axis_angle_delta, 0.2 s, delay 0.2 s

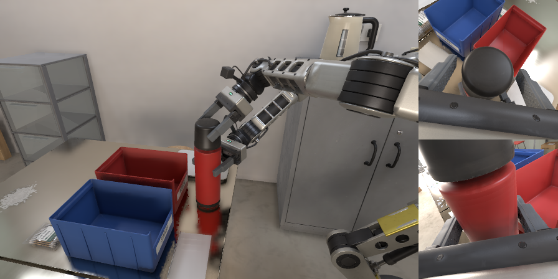R 629 -44 133, 53 83 -17, 84 -54 1, 74. L 626 -51 250, 66 35 -66, 47 -88 0, 92. Camera 504 530 523, 17 -87 -46, -98 -20 0

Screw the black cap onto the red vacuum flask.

right position: 0.0 0.0 0.0; rotation: 0.46 0.89 0.01 0.2; gripper: 6.4
left position: 0.0 0.0 0.0; rotation: 0.07 -0.02 1.00 2.7; gripper: 8.4
